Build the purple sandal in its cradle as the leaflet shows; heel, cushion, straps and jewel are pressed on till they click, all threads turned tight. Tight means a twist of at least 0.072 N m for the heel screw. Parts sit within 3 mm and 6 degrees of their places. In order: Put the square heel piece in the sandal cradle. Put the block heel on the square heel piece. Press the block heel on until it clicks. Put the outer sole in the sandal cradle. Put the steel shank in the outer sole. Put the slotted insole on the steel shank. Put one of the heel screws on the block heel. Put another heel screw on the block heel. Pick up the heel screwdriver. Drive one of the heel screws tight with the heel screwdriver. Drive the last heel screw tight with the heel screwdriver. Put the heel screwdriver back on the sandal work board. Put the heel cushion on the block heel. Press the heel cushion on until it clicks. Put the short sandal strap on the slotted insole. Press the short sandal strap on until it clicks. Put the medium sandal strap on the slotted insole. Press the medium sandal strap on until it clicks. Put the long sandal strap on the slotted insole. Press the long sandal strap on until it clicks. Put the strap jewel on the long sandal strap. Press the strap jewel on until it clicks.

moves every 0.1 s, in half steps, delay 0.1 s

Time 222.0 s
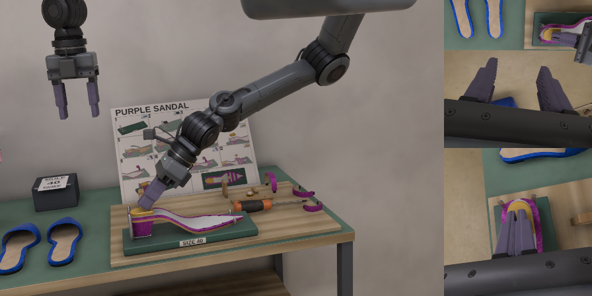C514 R451598510434574485478500598000e565527553 L425543505500600501600500505056e420445436

R500504500500500500507
R500502500502500496500
R499500503504500491500
R498500504
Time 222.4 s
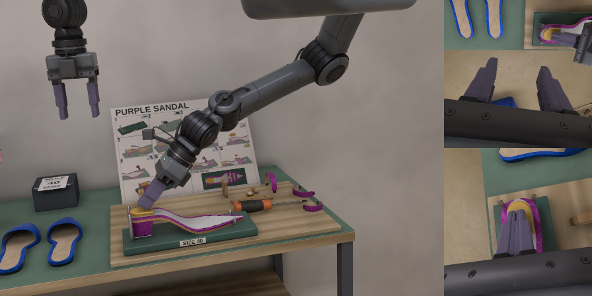C514 R451598510436575486478499598000e564527553 L425543505500600501600500505056e420445436

R498500504501500497500
R500504500
R500508500
R500510500
hold
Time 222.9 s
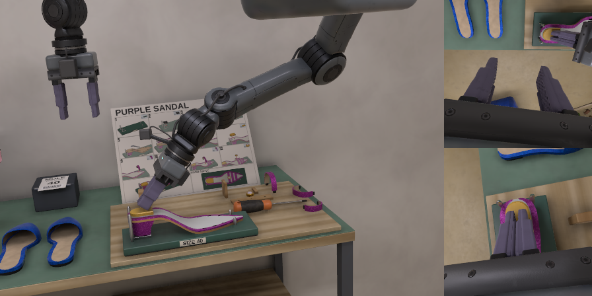C514 R451598511437577486478500598004e563526553 L425543505500600501600500505056e420445437

hold
R503516501
R506524498
R509530499
R512536500
R516544499
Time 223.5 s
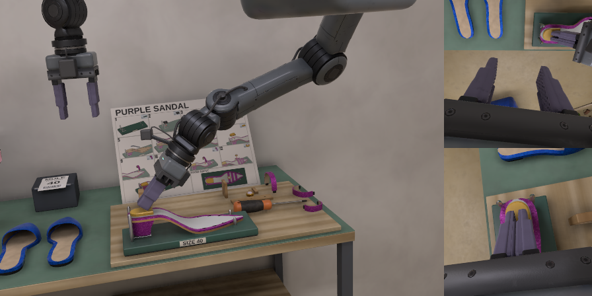C514 R451598511436576486478500598004e563526553 L425543505500600501600500505056e420445437

R518550498
R521558499
R502502496500500500500
R504502495500500500500
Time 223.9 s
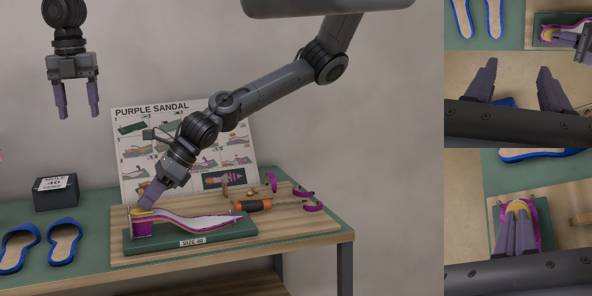C514 R451598511434574485478500598004e565527553 L425543505500600501600500505056e420445437

hold
hold
hold
R501504502501500497500
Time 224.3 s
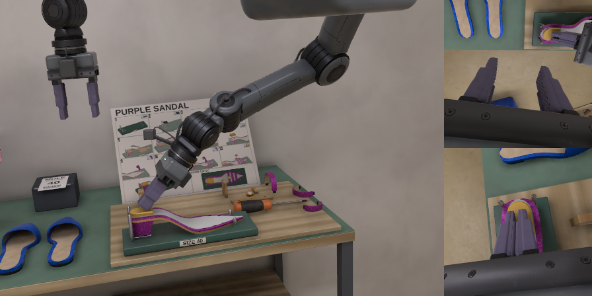C514 R451598510434573485478500598004e565527553 L425543505500600501600500505056e420445436

R501502502500500493500
R499500503501500490500
R499500503
hold
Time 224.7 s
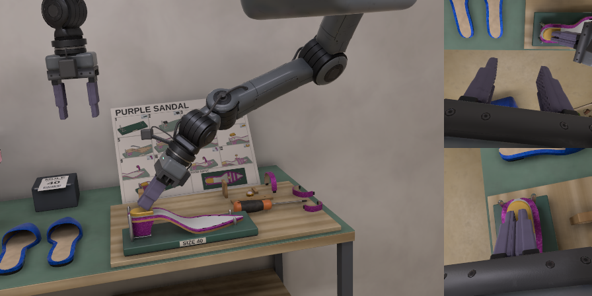C514 R451598510437576485478501598004e563526553 L425543505500600501600500505056e420445436

R500506500502500499500
R500510500
R500510500
hold
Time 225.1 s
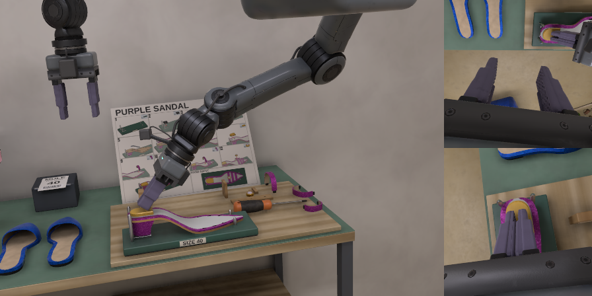C514 R451598511438577486478500598004e562526553 L425543505500600501600500505056e420445437

hold
R501492502500500500540
R504476502500500500540
R512466504500500500540
R519468504500500500540
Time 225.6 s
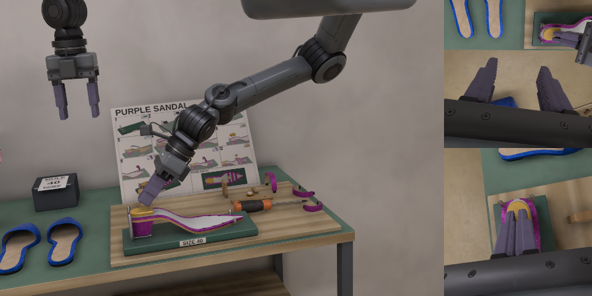C514 R452595511438577486478500598004e563525554 L425543505500600501600500505056e420445436

R525472506500500500540
R524474504500500500540
R522476505
R519476504
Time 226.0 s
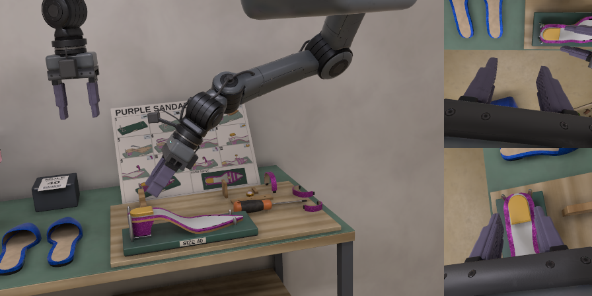C514 R457588512438577486478500598045e568524558 L425543505500600501600500505056e420445436

R511486502
hold
R500500500
hold
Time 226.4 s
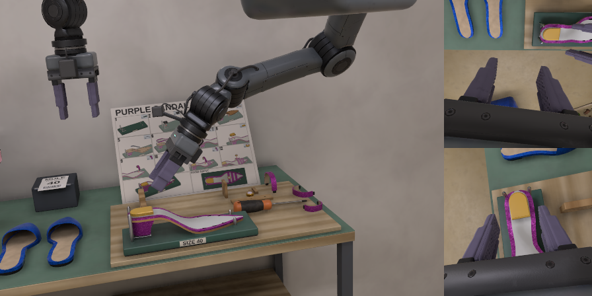C514 R459586512438577486478500598056e570522560 L425543505500600501600500505056e420445436

hold
hold
R489512498499500503460
R478522495499500506460
R471526492498500508460
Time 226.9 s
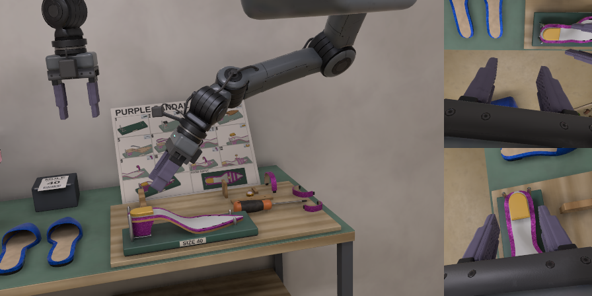C514 R459587513437577486478500598056e570523560 L425543505500600501600500505056e420445437

R472524494498500508500
R474524493499500506500
R477524493499500506460
R481524496499500506469
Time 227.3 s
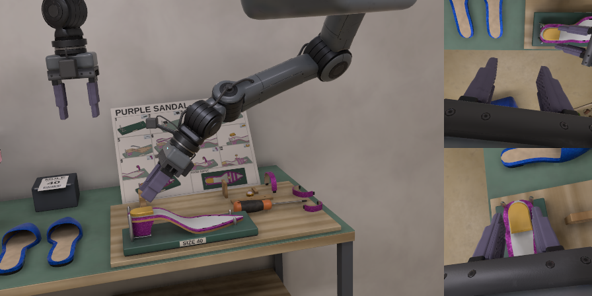C514 R452592511433573485478500598031e566525556 L425543505500600501600500505056e420445437

R489522498
R496518498499500503500
R500514500
R502508499
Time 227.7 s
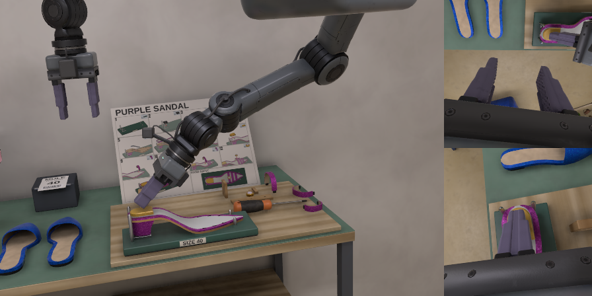C514 R449597510431571485478500598000e564526553 L425543505500600501600500505056e420445437

hold
hold
R503504501
R506504501
R507504500
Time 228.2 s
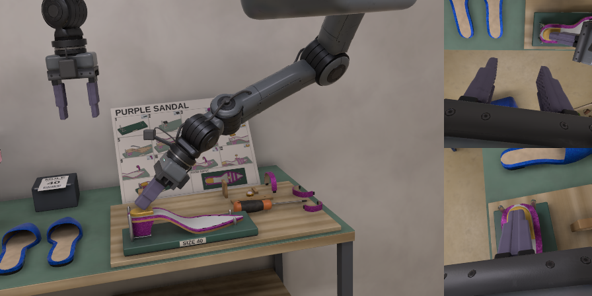C514 R450598510431570484478500598000e565527553 L425543505500600501600500505056e420445437

R508504502
hold
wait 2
R506510501
R508514502
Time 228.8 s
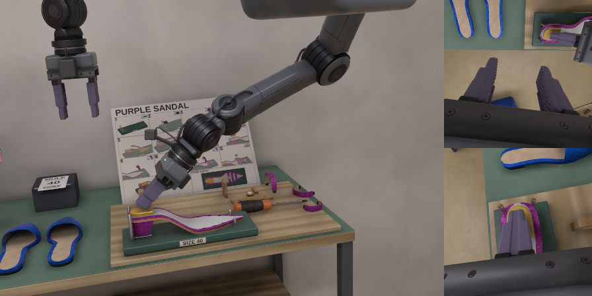C514 R450598510431570484478500598000e565527553 L425543505500600501600500505056e420445436

R512516500
R514518500
R517520501
R518522503
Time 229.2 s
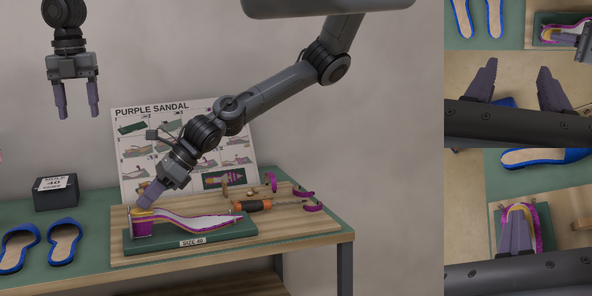C514 R450598510430569484478500598000e566527553 L425543505500600501600500505056e420445437

R520522502
hold
hold
R520528502
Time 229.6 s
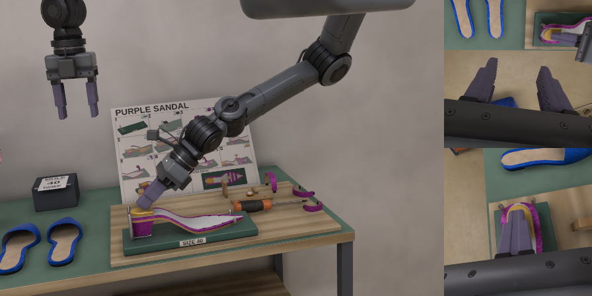C514 R450598510429568484478500598000e567527553 L424543505500600501600500505056e419445436

R524536501
R527542502
R529548501
hold
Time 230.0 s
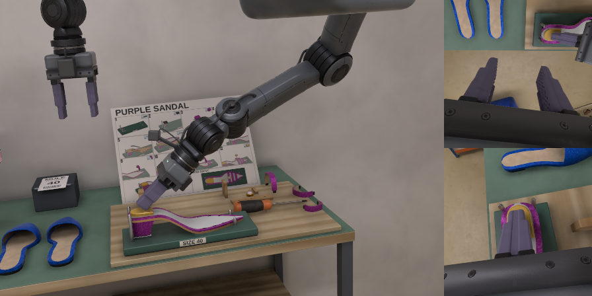C514 R450598510428567484478500598000e567527553 L424543505500600501600500505056e420445437

R505502497500500500510
R498500497500500500505
R493502497
hold
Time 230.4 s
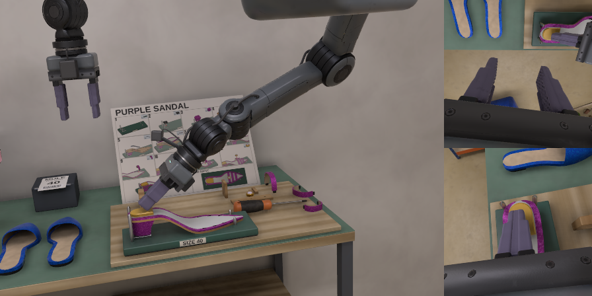C514 R451598510427566484478500598000e568527554 L425543505500600501600500505056e420445437

hold
hold
R501508502502500492510
R502510503503500486500
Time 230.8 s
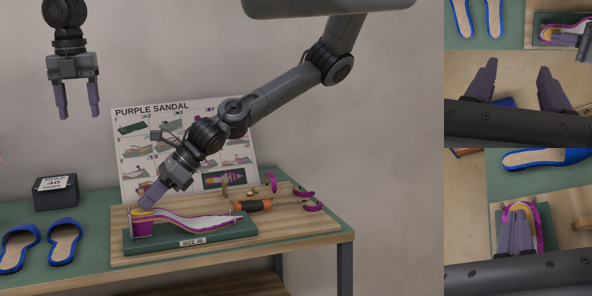C514 R451598510428567484478500598000e568527553 L425543505500600501600500505056e420445436

R501504502
R500496500501500494500
hold
hold
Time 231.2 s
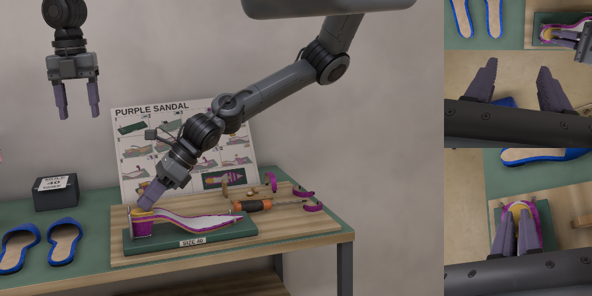C514 R451597510432571485478500598010e565526554 L425543505500600501600500505056e420445437

R500504500
R500508500
hold
hold
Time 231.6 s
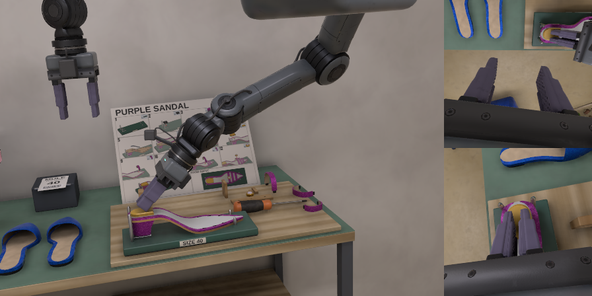C514 R451598510432571485478500598010e565526554 L425543505500600501600500505056e420445437

R503488501500500500540
R508474502500500500540
R513468506500500500540
R518470505500500500540
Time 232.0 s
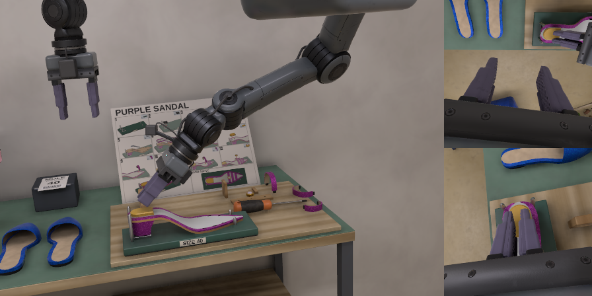C514 R452594511432571485478500598011e566526555 L425543505500600501600500505056e420445436

R521474503500500500538
R521476503
R522476505
R519478504
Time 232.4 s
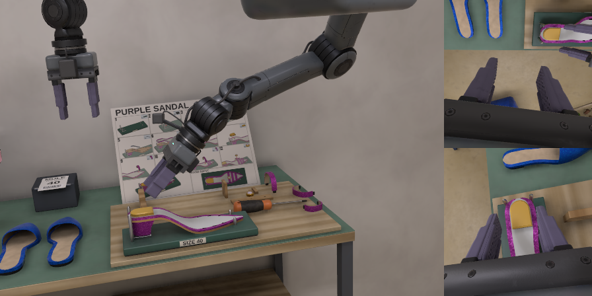C514 R456588512432571485478500598052e570524559 L425543505500600501600500505056e420445436

R511488502
hold
hold
hold
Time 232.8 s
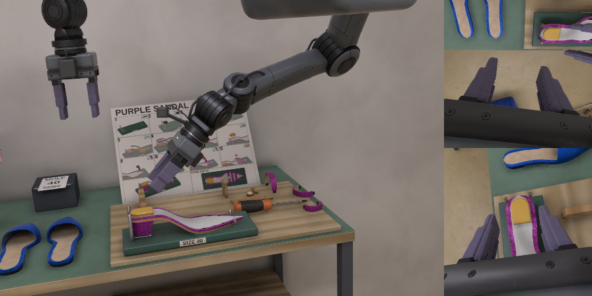C514 R458586512432571485478500598056e573523561 L425543505500600501600500505056e420445436

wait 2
R486512497502500492460
R475522494504500483460
R467524493504500481460
R468528494504500481500
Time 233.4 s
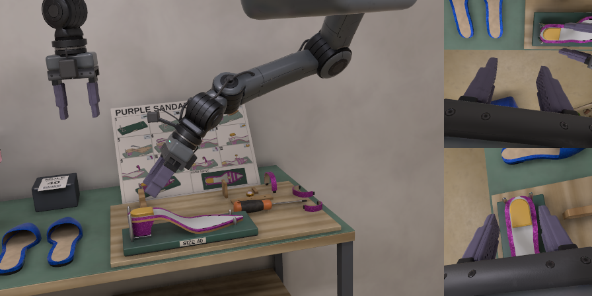C514 R455589511438577486478500598056e568523559 L425543505500600501600500505056e420445437

R470528493504500481500
R471526492504500481460
R478524495503500486471
R486522497502500492500
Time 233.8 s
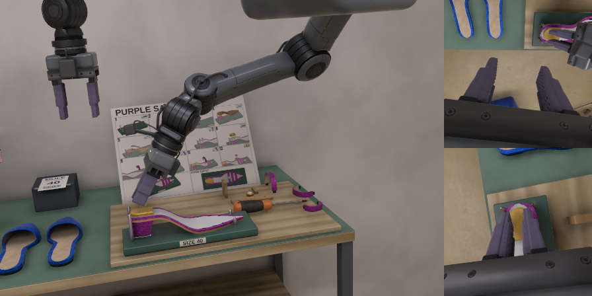C514 R448595510449585488478500598016e553523553 L425543505500600501600500505056e420445437

R497520499501500494500
R502516499
hold
hold
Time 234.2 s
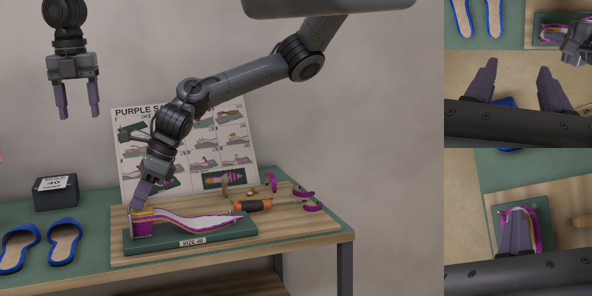C514 R447599510452587489478500598000e549523550 L425543505500600501600500505056e420445437

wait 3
R506510498
R509516499
R513522499
R516528499
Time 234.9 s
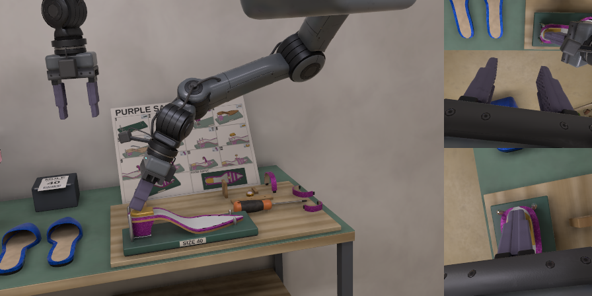C514 R447599510451586489478500598000e550523550 L425543505500600501600500505056e420445437

R521534499
R523538499
R523540499
R523538499
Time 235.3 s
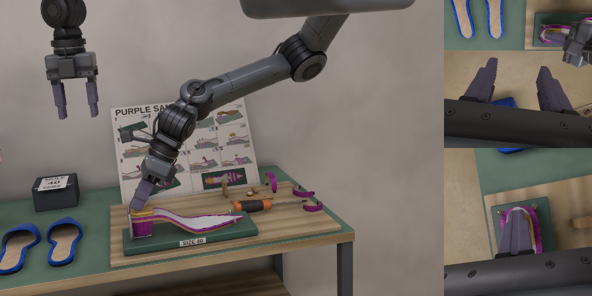C514 R447599510449585488478500598000e551523551 L424543505500600501600500505056e419445436

R518528498
R512518500
R506508498
R503498498e496502493
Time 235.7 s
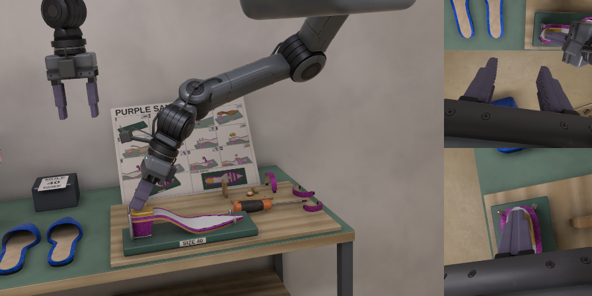C514 R447599510450586489478500598000e551523551 L425543505500600501600500505056e420445437

R502496499501500497500
R500498500
R498502501
R500508500
